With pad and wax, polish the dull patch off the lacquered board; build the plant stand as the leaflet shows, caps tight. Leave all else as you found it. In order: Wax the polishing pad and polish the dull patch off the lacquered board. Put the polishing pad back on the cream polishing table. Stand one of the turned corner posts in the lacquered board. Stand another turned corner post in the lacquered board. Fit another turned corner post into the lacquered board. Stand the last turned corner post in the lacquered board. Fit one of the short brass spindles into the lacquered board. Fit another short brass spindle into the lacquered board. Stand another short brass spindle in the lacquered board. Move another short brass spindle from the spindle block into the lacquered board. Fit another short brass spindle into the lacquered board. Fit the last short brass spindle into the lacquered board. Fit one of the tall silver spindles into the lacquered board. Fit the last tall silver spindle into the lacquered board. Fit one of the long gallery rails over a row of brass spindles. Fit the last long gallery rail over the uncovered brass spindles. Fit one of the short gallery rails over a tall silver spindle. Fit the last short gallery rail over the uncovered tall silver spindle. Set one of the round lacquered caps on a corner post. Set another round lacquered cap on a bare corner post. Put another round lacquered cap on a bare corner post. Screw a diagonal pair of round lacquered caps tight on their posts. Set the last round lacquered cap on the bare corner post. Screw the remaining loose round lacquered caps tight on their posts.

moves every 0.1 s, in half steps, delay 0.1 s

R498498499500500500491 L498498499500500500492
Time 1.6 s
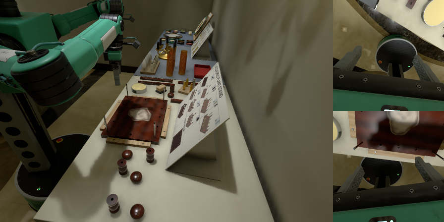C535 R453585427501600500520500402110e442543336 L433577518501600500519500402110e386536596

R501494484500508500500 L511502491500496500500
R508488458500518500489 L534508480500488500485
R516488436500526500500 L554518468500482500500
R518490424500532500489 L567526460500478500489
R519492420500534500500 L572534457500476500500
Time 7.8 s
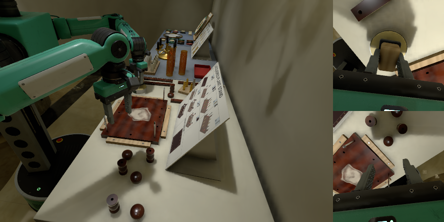C535 R471585358500600500440500420060e401552299 L467617484500600500572499431035e421551563

L498516499499500502500
L497510501
L497506501
L497506501
L494506504
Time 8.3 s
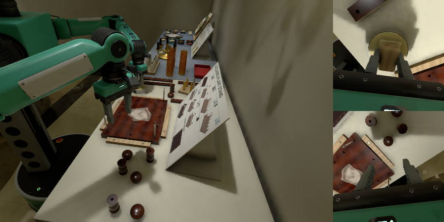C535 R471585358501600500440500420060e401552299 L467620484500600500572500431035e421553563

L494506506
L499506502
L503506497
L500506500
L492506506
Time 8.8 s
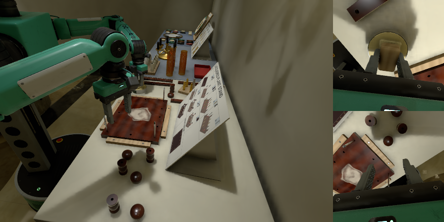C535 R471585358501600500440500420060e401552299 L467620484500600500572500431035e421553563

L495506502
L501504496
L501506498
L497506503
hold
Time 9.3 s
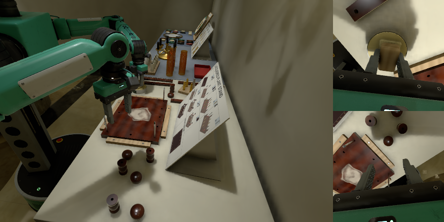C535 R471585358500600500440500420060e401552300 L468620484500600500572500431035e421553562

L494506504
hold
hold
L495482502e501488498
L494456504e497472501
L497430503
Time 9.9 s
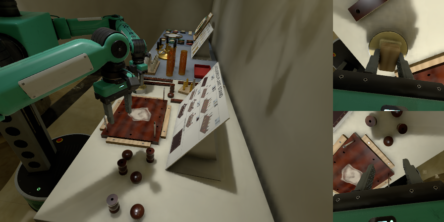C535 R471585358500600500440500420060e401552299 L467618484499600500572500431035e421552563

L496422501
L497416501
L499414502
L497418501e496458494
L497426501e496462492
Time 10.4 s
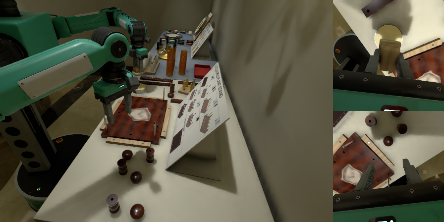C535 R471585358500600500440500420060e401552299 L467596484500600499572500431035e420542563

L497436501e496468492
L497448501
L497468501
hold
hold
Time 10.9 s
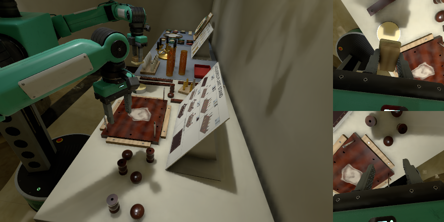C535 R471585358500600500440500420060e401553300 L467583484500600500572500431035e418534562

hold
B501501497
B505504487
B511509474
B516513461
B521517449
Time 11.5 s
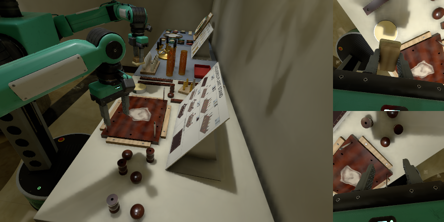C535 R469584354501600500437500422060e397553299 L470583480500600500569500428035e425534561

B525520440
B528521433
B530522428
B531523425
B530523428
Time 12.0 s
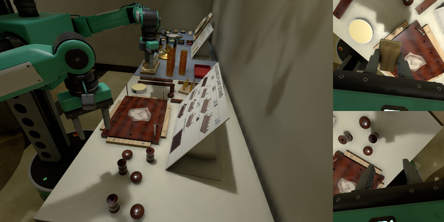C535 R456585337500600500421500439060e373553300 L486583460499600500551500414035e461534548

B529521432
B526519438
B522517446
B517514457
B511510470
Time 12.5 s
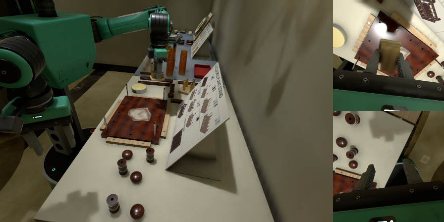C535 R438585323500600500408500460060e349553307 L498584434499600500528500404035e494534526

B506505484
hold
hold
hold
hold
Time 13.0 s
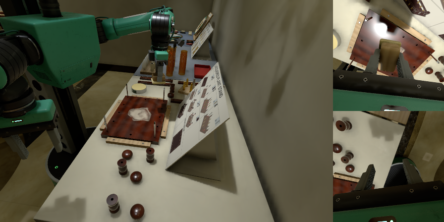C535 R433585320501600500406500466060e343553309 L499583427499600500523500403035e501534519

hold
L490498505
L477502505
L464532506
L457568508
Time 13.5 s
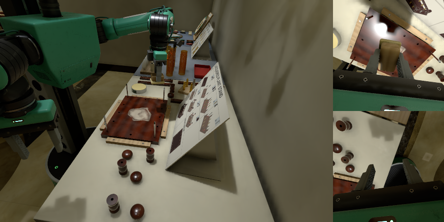C535 R433585320500600500406500466060e343553309 L497584428499600500523500403035e501534520

L457588508
L459590509e507538498
L461586508
L468582508
L477572505
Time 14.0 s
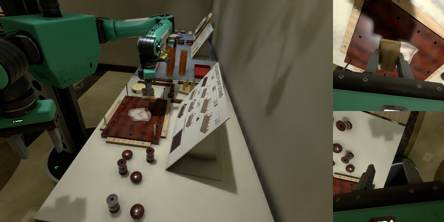C535 R433585320500600500406500466060e343553309 L486606429499600500523500403035e503544520

L486560504
L492540504
L497520503
L497510501
L499508502
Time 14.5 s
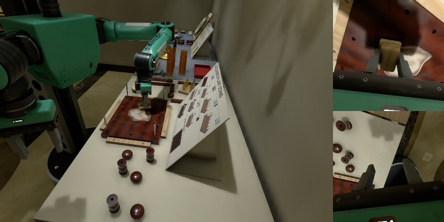C535 R433585320500600500406500466060e343553309 L483620430499600500523500403035e504552519

L499506502
L499504502
hold
hold
L499502502500500500500
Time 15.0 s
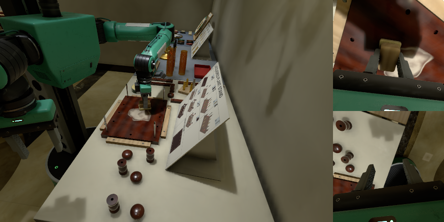C535 R433585320500600500406500466060e343553309 L483622430500600500523500403035e504553518

L500504500
L503504484
L507504467
L509504456
L509504456e495504458
L510504459e494498458
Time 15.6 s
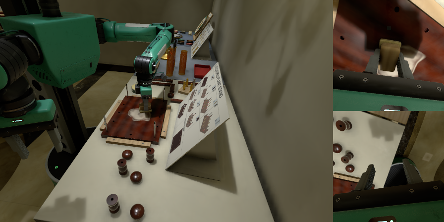C535 R433585320500600500406500466060e343553309 L484622424500600500523500403035e503553513

L510504459e492504455
L509504456
L509504455
L509504456
L508504458
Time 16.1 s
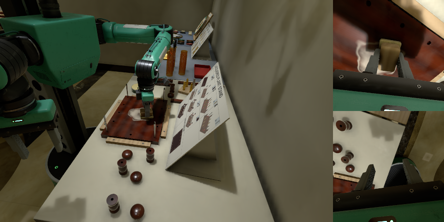C535 R433585320500600500406500466060e343553309 L487622412500600500523500403035e501553502

L508504458
L508504465
L498504493
L487504525
L482504545
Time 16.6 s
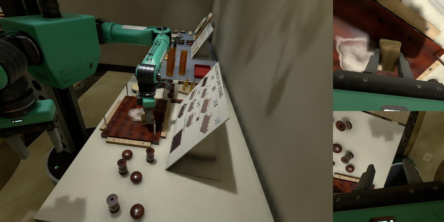C535 R433585320500600500406500466060e343553309 L489622403500600500523500403035e499555494

L483504549e510498537
L484504547e509496535
L482504547e508498537
L480504546e508500539
L482504547e506498536
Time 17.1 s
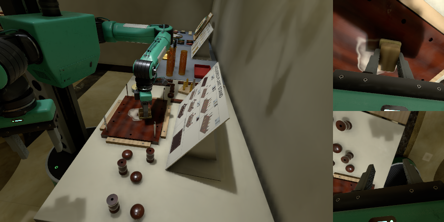C535 R433585320500600500406500466060e343552309 L484622414500600499523499403035e502553503

L481504548e505500534
L481504548
L481504548
L484504541
L490504509
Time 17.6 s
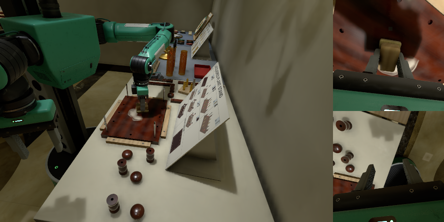C535 R433585320500600500406500466060e343553309 L480622425500600499523499403035e503552513

L497504478
L502504458
L501504454
L502504456
L502504456
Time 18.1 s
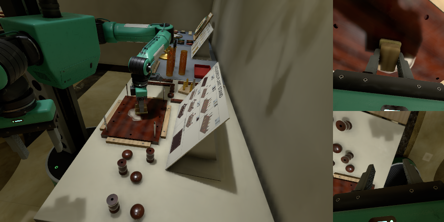C535 R433585320500600500406500466060e343553309 L479622420500600500523500403035e502553508

L502504456
L501504456e490502456
L501504456
L502504456
L502504456
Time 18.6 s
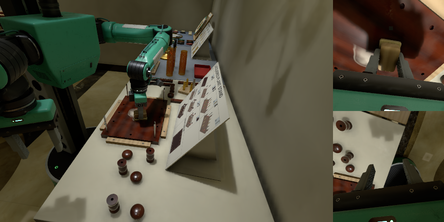C535 R433585320500600500406500466060e343553309 L480622408500600500523500403035e500553497

L502504458
L500504475
hold
hold
hold
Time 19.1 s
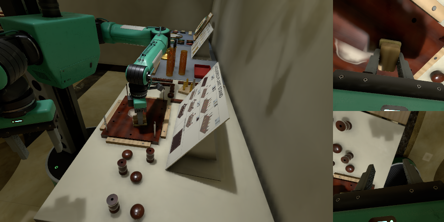C535 R433585320500600500406500466060e343553309 L481622399500600500523500403035e498554489

L493504519
L485504537
L482504547
L481504548
L482504547e510498533
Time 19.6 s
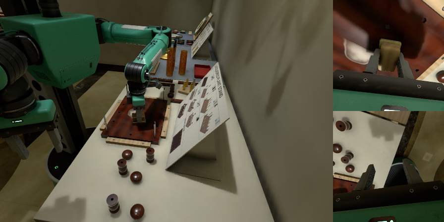C535 R433585320500600500406500466060e343553309 L478622405500600499523500403035e499554494

L482504547e509494535
L482504547
L482504547
L482504547
L483504549
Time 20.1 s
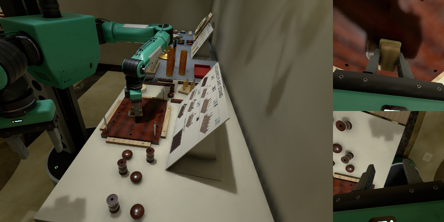C535 R433585320500600500406500466060e343553309 L474622416500600499523500403035e502553503

L482504547
L484504541
L490504511
L496504480
L500504462
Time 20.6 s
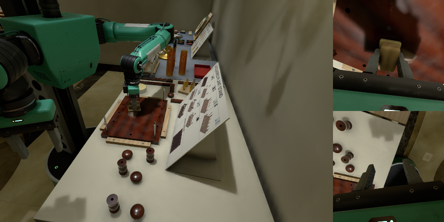C535 R433584320500600500406500466060e343553309 L470622425500600500523500403035e503552510

L502504458
L502504458e492500461
L501504460
L501504460
L501504460
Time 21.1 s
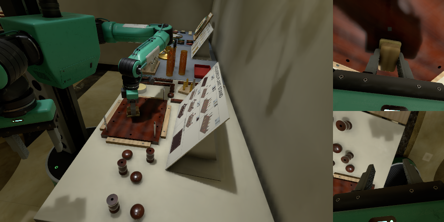C535 R433585320500600500406500466060e343553309 L471622414500600500523500403035e501552500

L502504458
L502504458
L502504458
L499504466
L496504494
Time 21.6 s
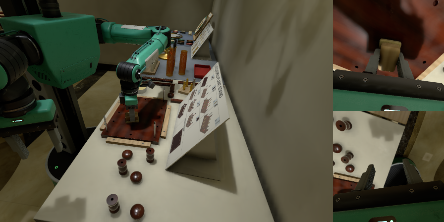C535 R433585320500600500406500466060e343553309 L471622403500600500523500403035e498554490

L491504525
L490504541
L491504545
L491504545e509496529
L491504545
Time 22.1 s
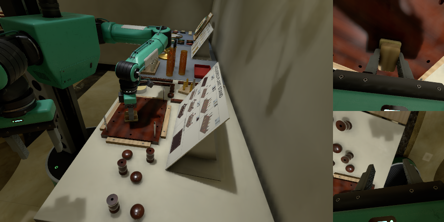C535 R433585320500600500406500466060e343553309 L470622407500600499523499403035e499554493

L489504543
L489504545
L491504545
L491504544
L491504544
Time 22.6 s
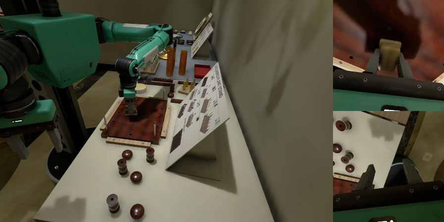C535 R433585320500600500406500466060e343552309 L467622418500600500523500403035e501552502

L490504541
L493504527
L495504513
hold
hold
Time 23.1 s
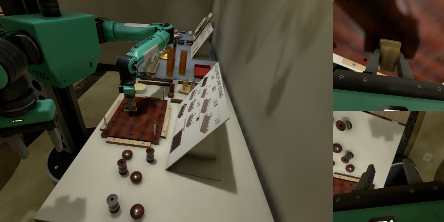C535 R433585320500600500406500466060e343552309 L465622425500600500523500403035e503552508

L504482512500496500500
L512460525500492500500e502476526
L527458545500486500500e504472554
L541470565500478500500e505482578
L549482578500472500500e503492594
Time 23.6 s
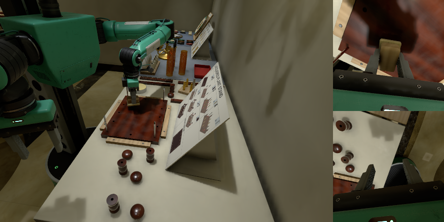C535 R433585320500600500406500466060e343553309 L469615432500600499530500405035e503548515

L553490584500472500500e498498597
L553496584500472500500e493500599
L552498582500474500500e488502595
L551502584502474501500e484506590
L551506584502474501500e480508588
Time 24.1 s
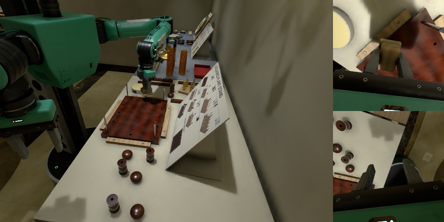C535 R433585320500600500406500466060e343553309 L484614454500600499554499416035e502547542

L551512584500476500500e475510584
L550514581501480498500e473510584
L548516576501482498500e472510575
L543522570500486500500
L534530554500492500500
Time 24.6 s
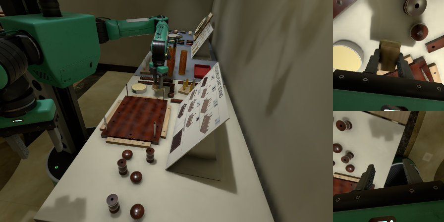C535 R433585320500600500406500466060e343553309 L497618475500600499570499428035e495550565

L523530538
L512520521
hold
hold
hold
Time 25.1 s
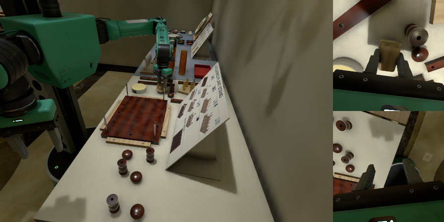C535 R433585320500600500406500466060e343553309 L502623482500600499571500430035e491553573

hold
hold
L498498499
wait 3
R519506513500500500497 L497508508501498498500
R543516523500500500494 L495518513503498499500
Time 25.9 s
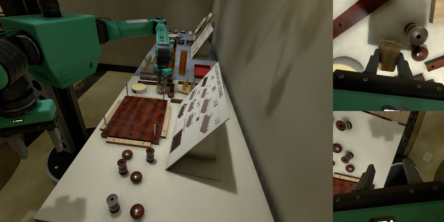C535 R433585320500600500406500466060e343553309 L502623482500600499571500430035e491553572

R559530531 L496518511
R567540534500500500497 L499514504500500500513
R569546534 L499506502
R568550536498500499500
R568550536 L497498501
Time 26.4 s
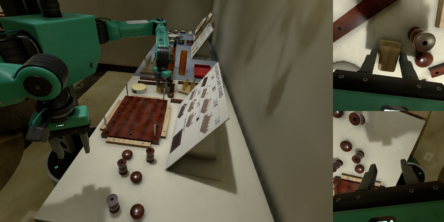C535 R449594328500600500406500466051e359553308 L501627483500600500572500431048e491555573

R569552534e578510508
R563550531e571510510
R555548530e562510511 L499496502e501498498
R545544524 L497476501e499490502
R534536518 L500452500
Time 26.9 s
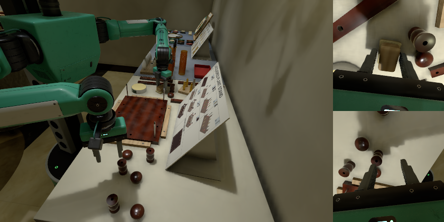C535 R467608336500600499406499466051e378556310 L501627483500600500572500431048e491554573

R518520510 L516442501500504500500
L535446504500510500503
L551462505500514500500
L560478504498516499500
L556498505500512500500
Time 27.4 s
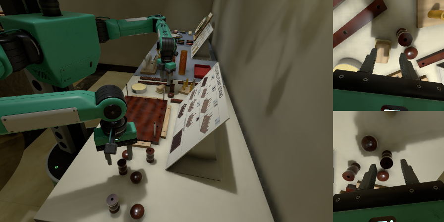C535 R472613339500600499406500466051e383557311 L508614484500600500567500426048e490550574

L546508503500508500500
L525508502
R497498501
L497498501
hold
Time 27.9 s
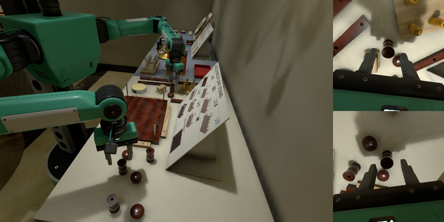C535 R472613339500600499406500466051e383557311 L518615484500600500562500422051e491551572

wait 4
R496498499
hold
hold
hold
R504504501
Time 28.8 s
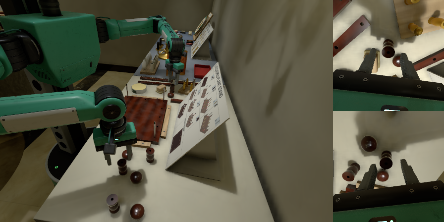C535 R472613338500600499406500466051e382557311 L518615484500600500562500422051e491550572

R508510503
R505524504
R499538502
R497544501
R497542501
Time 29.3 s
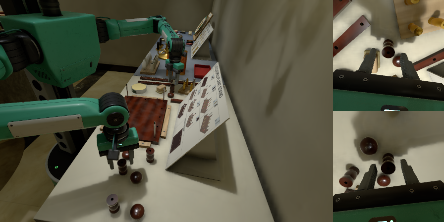C535 R473620339500600499406500466051e384559312 L518615484500600500562500422051e491551572

R497532501
R497520501
R497508501
hold
hold
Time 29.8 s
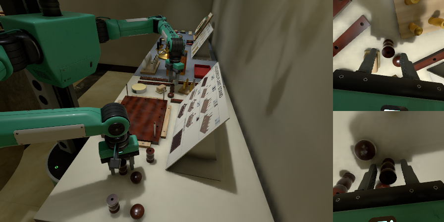C535 R473627339500600499406500466051e384562312 L518615484500600500562500422051e491550572

R500498500500500500460
R500498500500500500460
R497498501500500500460
R497498501500500500472
hold
hold
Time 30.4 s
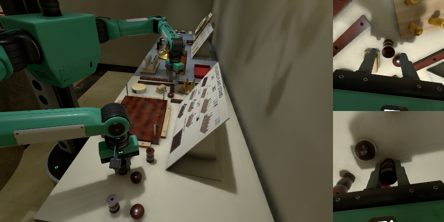C535 R473627339500600499406500466027e384562312 L518615484500600500562500422051e491551572

R497486508
R496462518
R493446538
R489444562
R486454582
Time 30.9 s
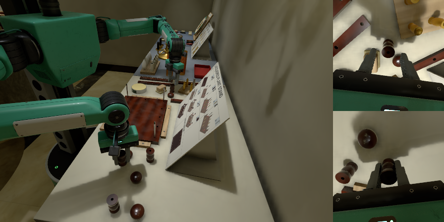C535 R472619345500600499406500466027e384560312 L518615484500600500562500422051e491550572

R486460590
R484466594
R484470596e538486513 Le501500496
R483472598e542484514
R483472598502500501500e547488518
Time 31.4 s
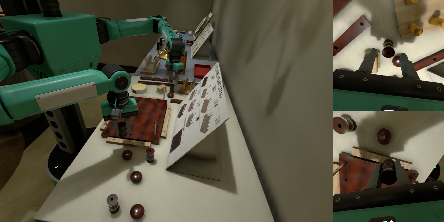C535 R469610369500600499406500466027e392557314 L518615484500600499562500422051e491550572

R483476598e552490522
R482480600e560492529
R482480600e561490532
R483480598e563488537
R483482598e566490542
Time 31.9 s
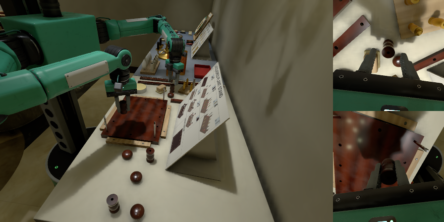C535 R464604396500600499406500466027e407553321 L518615484500600500562500422051e491550572

R483482598e566488546
R483484598
R483486598
R482486600
R483488598
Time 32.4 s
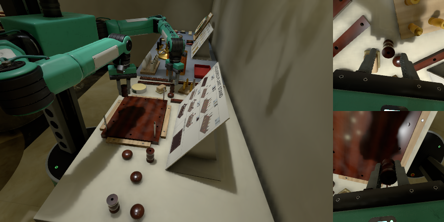C535 R460600423500600499406500466027e425550335 L518615485500600499562500422051e491550572

R482490595
R482492589
R485494580e545488566
R488500566
R491502544
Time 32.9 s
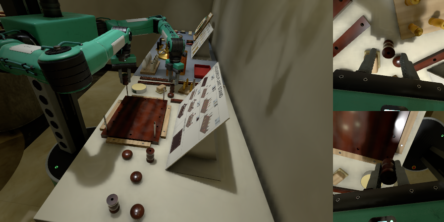C535 R456598448500600499406500466027e441546355 L518615485500600499562500422051e491550572

R493500519
hold
hold
L498498499
hold
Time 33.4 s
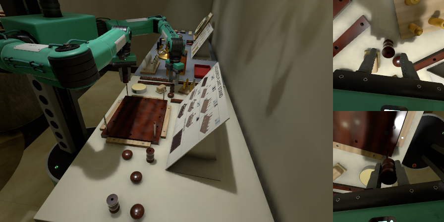C535 R455599452500600499406500466027e444546360 L518615485500600499562499422051e491550572

hold
R499500497
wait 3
R501502498
R503506499498500499500
R501508498
